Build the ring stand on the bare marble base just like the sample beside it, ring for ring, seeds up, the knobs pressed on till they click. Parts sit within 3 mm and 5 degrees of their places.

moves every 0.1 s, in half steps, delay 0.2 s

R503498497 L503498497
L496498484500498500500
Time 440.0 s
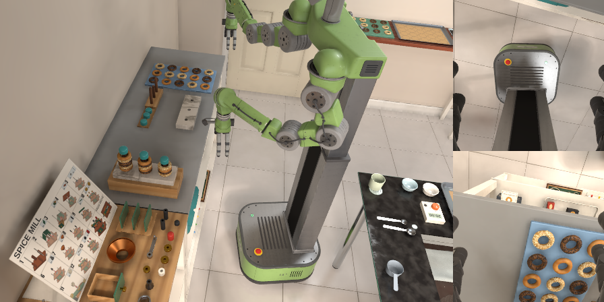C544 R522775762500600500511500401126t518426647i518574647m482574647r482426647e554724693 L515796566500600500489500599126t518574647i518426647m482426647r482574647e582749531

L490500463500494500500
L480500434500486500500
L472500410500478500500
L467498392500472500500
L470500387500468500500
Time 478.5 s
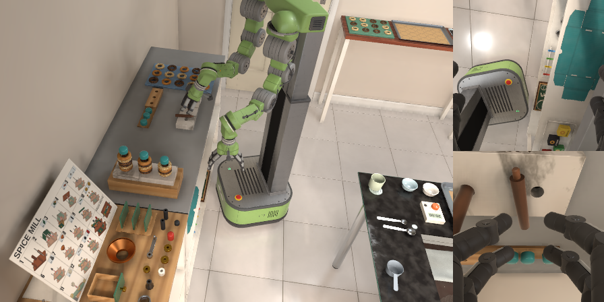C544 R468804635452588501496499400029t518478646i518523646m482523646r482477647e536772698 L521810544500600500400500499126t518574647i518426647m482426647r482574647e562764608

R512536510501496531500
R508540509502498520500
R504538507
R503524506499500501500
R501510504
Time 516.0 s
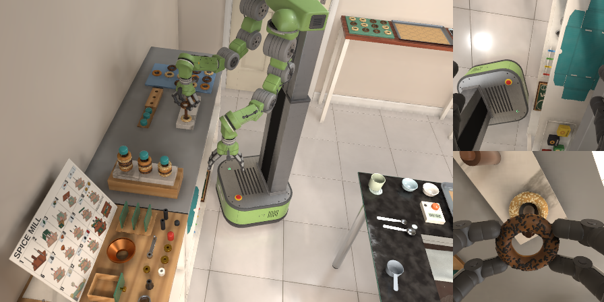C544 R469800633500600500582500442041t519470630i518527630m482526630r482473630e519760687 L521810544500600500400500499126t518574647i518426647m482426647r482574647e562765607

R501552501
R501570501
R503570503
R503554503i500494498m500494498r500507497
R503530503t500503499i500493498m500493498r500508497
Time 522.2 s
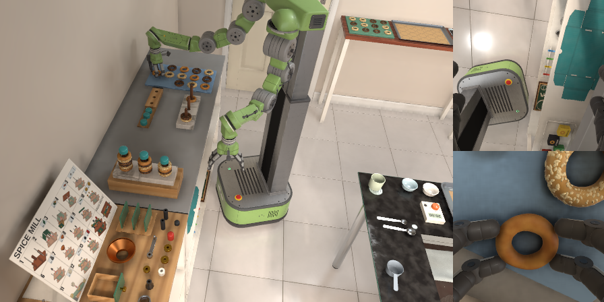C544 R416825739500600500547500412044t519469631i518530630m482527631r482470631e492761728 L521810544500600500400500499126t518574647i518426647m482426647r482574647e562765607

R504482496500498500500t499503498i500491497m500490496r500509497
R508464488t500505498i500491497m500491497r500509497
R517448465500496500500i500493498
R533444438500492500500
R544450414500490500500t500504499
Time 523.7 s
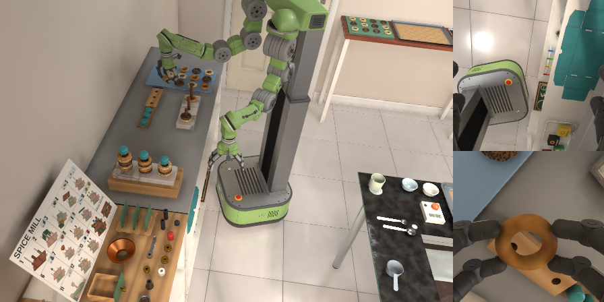C544 R439803692500600500565501424041t519470631i518527629m482525630r482471630e511763710 L521810544500600500400500499126t518574647i518426647m482426647r482574647e562765607

R551478399499486499500
R550484398499486499500
R551490396499486499500t500502499i500497500m500496499r500506498
R553494398500488500500t500503499i500496500m500495499r500507498
R553500398499488501500t500504499i500495499m500494499
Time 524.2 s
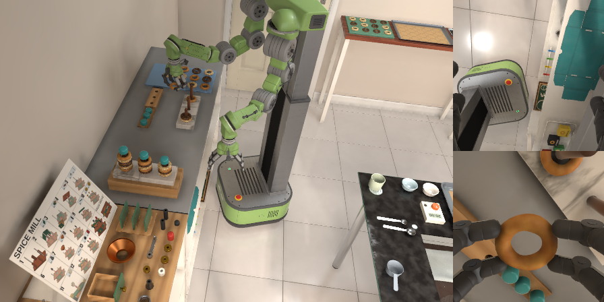C544 R452797666500600501574500433041t519470631i518527629m482525630r482471630e516760701 L521810544500600500400500499126t518574647i518426647m482426647r482574647e562765607

R551502399497490500500i500493498m500493498r500508498
R550508406499490499500t500504498m500492497r500508497
R540512425
R528516450497496500500
R514510477
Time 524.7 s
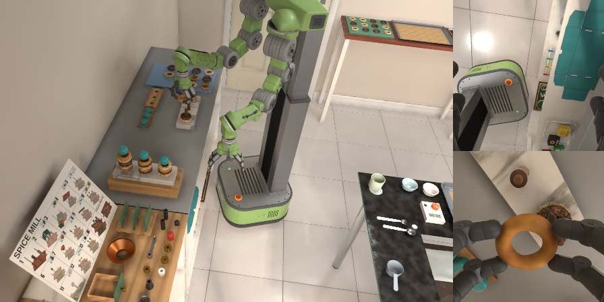C544 R465797640500600501581501441041t519470631i518527630m482525631r482472630e518760690 L521810544500600500400500499126t518574647i518426647m482426647r482574647e562765607

Rt500502500i500496499m500495499r500505499
hold
Rm500495498
Rr500505498
R501500501
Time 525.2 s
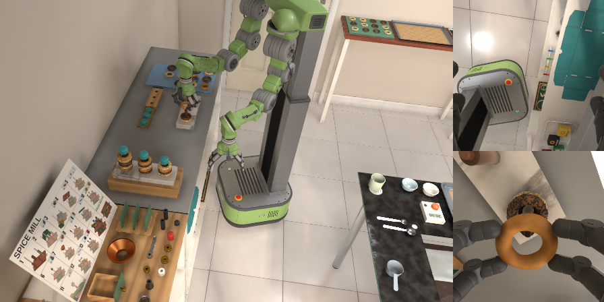C544 R469799633500600500582500442041t519470631i518528631m482525631r482472630e518762686 L521810544500600500400500499126t518574647i518426647m482426647r482574647e562765607

R501508501
R503524500
R503544500e506518503
R501558501e507518507
R501556501e505522506 Le499498499
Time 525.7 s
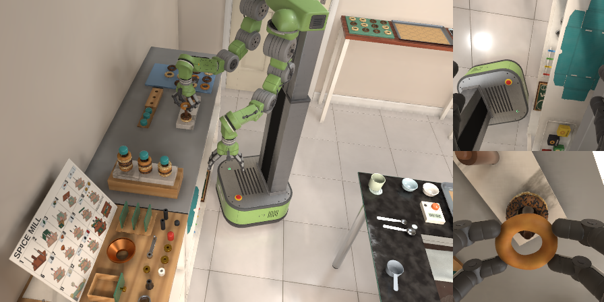C544 R469802632500600500582500442042t519470631i518527631m482525631r482472630e518763687 L521810544500600500400500499126t518574647i518426647m482426647r482574647e562765607

R503544503t500503499i500494498m500494498r500507498
R501524501m500493498
R501508501
hold
hold
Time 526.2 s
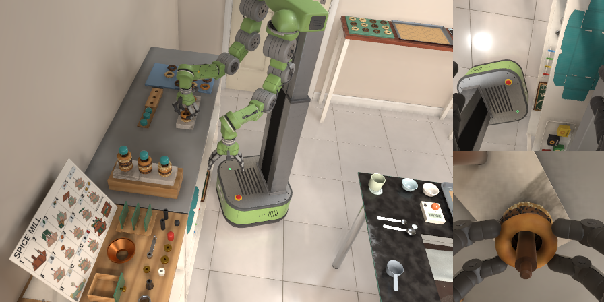C544 R469814632500600500582500442041t519470631i518527631m482525631r482472630e520768688 L521810544500600500400500499126t518574647i518426647m482426647r482574647e562764607

hold
hold
R500498506
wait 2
R503500503
hold
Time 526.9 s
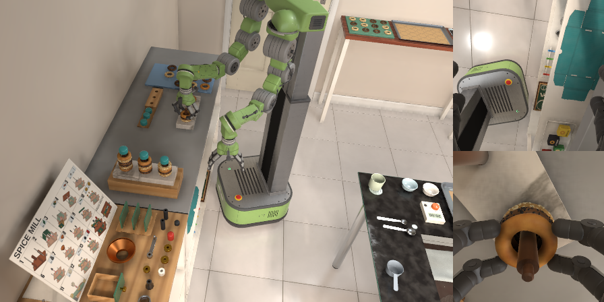C544 R469814632500600500582500442041t519470631i518527631m482525631r482472630e520768688 L521810544500600500400500499126t518574647i518426647m482426647r482574647e562764607

Ri500495498m500495498r500506498
Rt500501500i500498500m500498500r500502500
R501500501t500499500i500501500m500501500r500499500
Rt500498500i500501500m500501500r500499500
Rt500498500i500502500m500502500r500498500
R503496503t500497500i500503500m500502500r500498501
R503488503t500496503i500506503m500508501r500494505
R501468501t500493508i500510509m500512509r500491510
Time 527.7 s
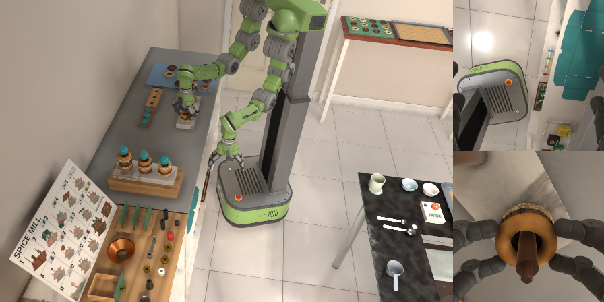C544 R469814632500600500582500442045t519468631i518529631m482527631r482470631e520768688 L521810544500600500400500499126t518574647i518426647m482426647r482574647e562764607

R500448506t500495508r500494507
R495426518500502500500i500504505
R491416538500506500500t500498503r500500501
R481432569500506500500t499500500
R472462596501506499500
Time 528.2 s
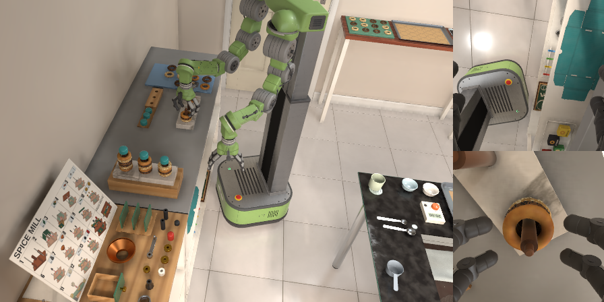C544 R468805634500600500581500442063t519461640i518540639m482539640r482461639e519764688 L521810544500600500400500499126t518574647i518426647m482426647r482574647e562764607

R465482613501506499500t500501499
R465486616501508499500
R466488615501508499500
R466492615503508500500
R465496613501508501500
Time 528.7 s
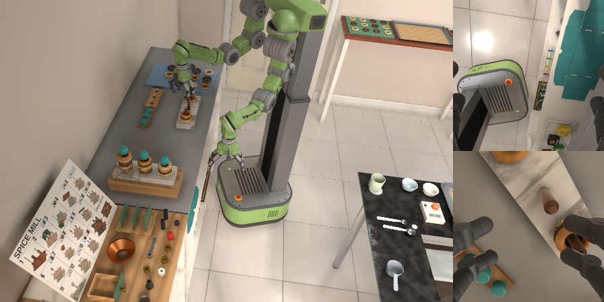C544 R461794656500600499578499437062t518461640i518539640m482539640r482461640e520759699 L521810544500600500400500499126t518574647i518426647m482426647r482574647e562764607

R465500613501508501500
R465508613503510500500
R468518613503510500500
R468530608500508500500
R468540605500508500500
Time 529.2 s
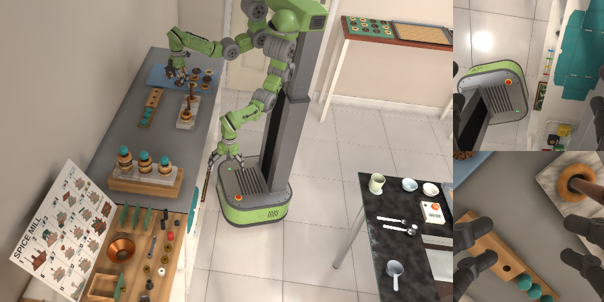C544 R452794684500600500573500432062t519461640i518539640m482539640r482461640e520758709 L521810544500600500400500499126t518574647i518426647m482426647r482574647e562764607

R468548602501508501500
R470550601501508501500
R471550602501506501500
R471550602501506501500
R471550599501506501500
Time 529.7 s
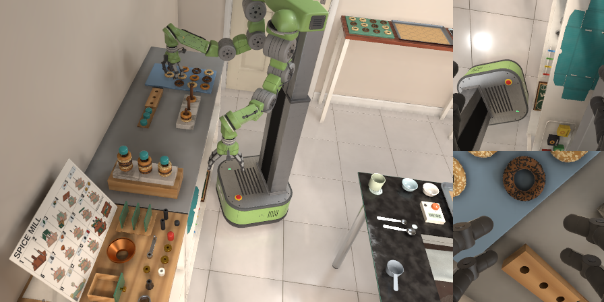C544 R443804711501600499568499427062t519461640i518539640m482539640r482461640e517763717 L521810544500600500400500499126t518574647i518426647m482426647r482574647e562764607

R473548592501506501500
R478538574
R483526553
R493512528
hold
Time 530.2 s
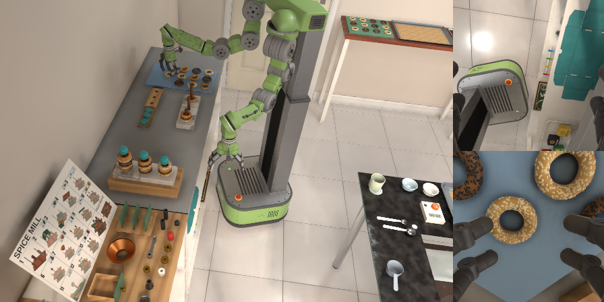C544 R436816734501600499564499424062t519461640i518539640m482539640r482461640e511767724 L521810544500600500400500499126t518574647i518426647m482426647r482574647e562764607

R501498501
hold
R501502499t500502498i500497496m500497496r500503496
R501514499t500505493i500495493m500495493r500505493
R501526499i500495493m500495493r500505493
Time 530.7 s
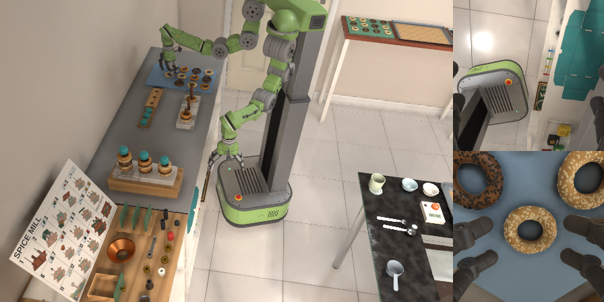C544 R435818738500600500564500424062t519461640i518539640m482539640r482461640e510767726 L521810544500600500400500499126t518574647i518426647m482426647r482574647e562764607

R503528497i500495495m500495494r500504494
R501522499t500501498i500495497m500495497r500505497
R503516500i500495498m500496498r500505498
R503510500t500502498m500496500
R503506500t500503498i500495500m500495500r500505500
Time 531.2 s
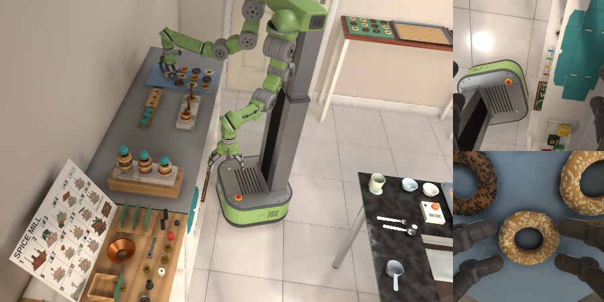C544 R435824737500600500564500424049t519466633i518531631m482531631r482468631e510769725 L521810544500600500400500499126t518574647i518426647m482426647r482574647e562764607

Rt500504499i500500501m500498500r500500501
Rt500504500m500501500
Rt500500501i500498500m500497499r500503499
Rt500501500i500493498m500493498r500507498
R503500500t500503499i500490497m500489497r500510497
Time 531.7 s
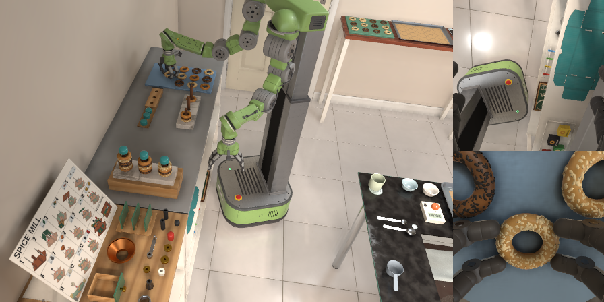C544 R435825737500600500564500423043t519470631i518529631m482528631r482471631e510769725 L521810544500600500400500499126t518574647i518426647m482426647r482574647e562764607

R504486499t500505499i500490497m500490497r500510497
R506468492m500492497
R510446472500498500500t500505498i500492497
R518434448500496500500
R526436425500494500500
R531444409500494500500
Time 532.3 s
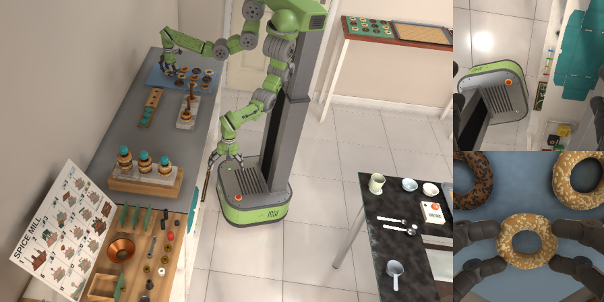C544 R435819735500600500565500424041t519470631i518527630m482526630r482471631e511768724 L521810544500600500400500499126t518574647i518426647m482426647r482574647e562764607

R531450404499494499500
R531452404499494499500
R531450404499492499500
R533450402499492499500
R533454402499490499500
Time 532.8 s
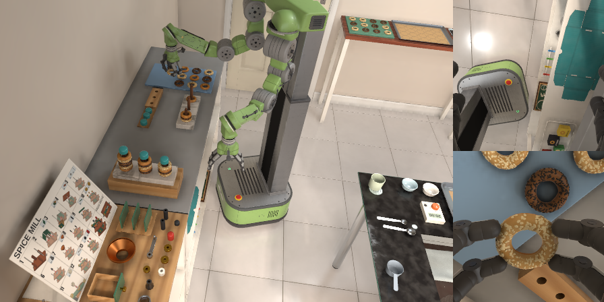C544 R442805713499600500568501427041t519470631i518527630m482526630r482471631e517765717 L521810544500600500400500499126t518574647i518426647m482426647r482574647e562764607

R533460400499490499500
R534470398499492499500
R536480397499492499500
R535490395499492499500
R535496395499492499500
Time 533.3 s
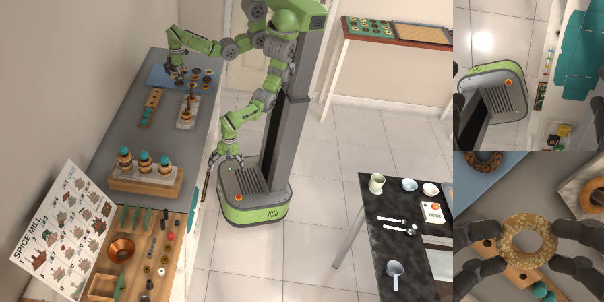C544 R451794688500600500574501433041t519470631i518527630m482526630r482471631e520759710 L521810544500600500400500499126t518574647i518426647m482426647r482574647e562764607

R535502395499492499500
R535506395499492501500
R535508395499492501500
R536510397497492500500
R536512400497494500500
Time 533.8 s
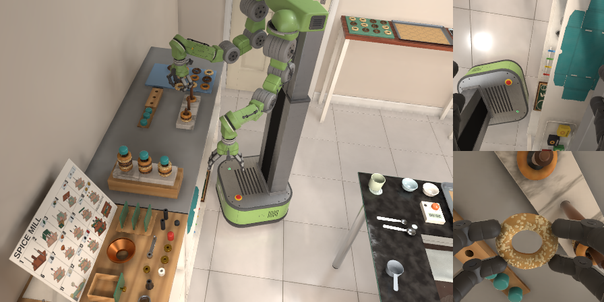C544 R459794661500600501578501438041t519470631i518527630m482526630r482471631e520759700 L521810544500600500400500499126t518574647i518426647m482426647r482574647e562764607

R533516405497496500500
R525520426
R516520453497498500500
R510512478
Re507460505
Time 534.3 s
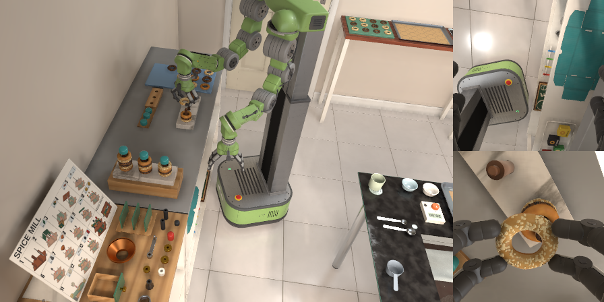C544 R468798636500600501581500442041t519470631i518527630m482526630r482471631e518762688 L521810544500600500400500499126t518574647i518426647m482426647r482574647e562764607

Re507456507
Re505456509
hold
hold
R500522500
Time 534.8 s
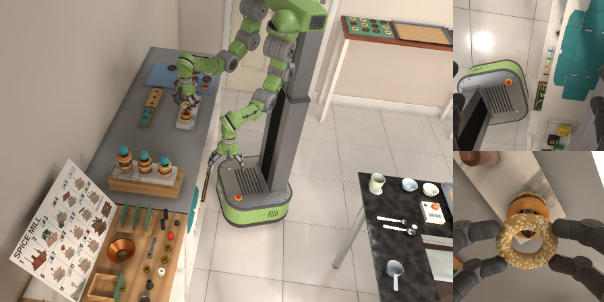C544 R469800633500600500582500442041t519470631i518527630m482526630r482471631e518763686 L521810544500600500400500499126t518574647i518426647m482426647r482574647e562764608

R501546499e504520502
R503556500e507518505
R504544502e508514506
R503526503m500493498r500510496e504512504
Re500506500
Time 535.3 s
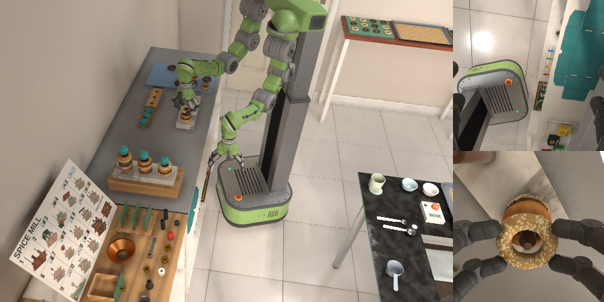C544 R469807632500600500582500442041t519470631i518527630m482526630r482471631e519766687 L521810544500600500400500499126t518574647i518426647m482426647r482574647e562764607

hold
hold
R501500501t500503499i500493498m500495499r500507498
Rt500501499i500498499m500498499r500503499
Rt500499500i500501500m500501500r500499500
Rt500499500i500501500m500501500r500499500
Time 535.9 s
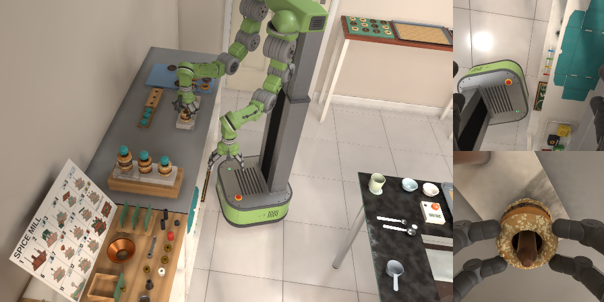C544 R469811632500600500582500442042t519470631i518527630m482527631r482471631e519767688 L521810544500600500400500499126t518574647i518426647m482426647r482574647e562765607

R503496503t500498500i500502500m500502500r500498500
R503488503t500497500i500502500m500502500r500498500
R501468504t500495504i500506504m500507503r500494505
R500448508500502500500t500493509i500509510m500510509r500492510
R493436531500504500500t500496507r500493508
R486434559500506500500i500504505r500497504
R480450588501508499500t500499502i500501501
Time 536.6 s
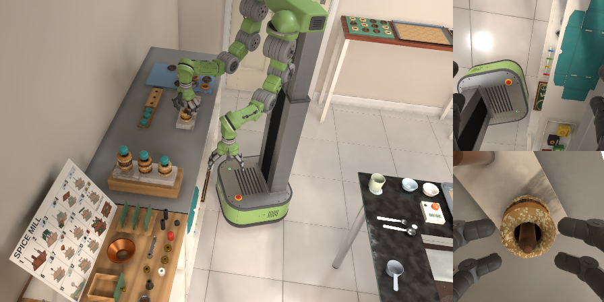C544 R469805633500600499581500442056t519463636i518535635m482535635r482464636e519765687 L521810544500600500400500499126t518574647i518426647m482426647r482574647e562765607

R477470608501510499500t500499501
R473484616501510499500t500501500
R472488618503510500500
R472492618503510500500t499500500
R472496618503512500500t500499500
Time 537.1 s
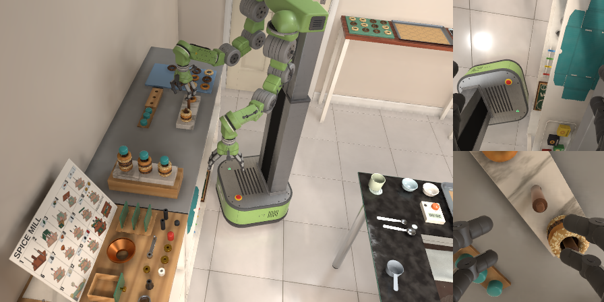C544 R463794654500600499577499436062t519461640i518539640m482539640r482461640e520759698 L521810544500600500400500499126t518574647i518426647m482426647r482574647e562765607

R472498618500512500500
R472502618500512500500
R472508618503512500500
R472516615503512500500
R472526612501512501500
